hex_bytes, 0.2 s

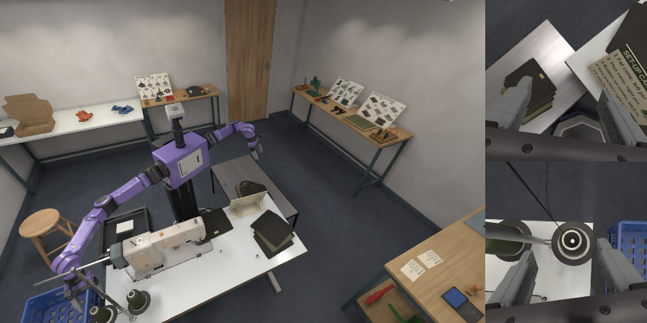R -636 1057 290, 28 88 -38, -80 -1 -60, 74. L 128 985 1214, 39 91 -18, -41 0 -91, 80. Base. Camera 1359, 1 66 75, 100 -1 0

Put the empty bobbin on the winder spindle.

6A56B56BC7BC80A87936B800800800800800800262800800800
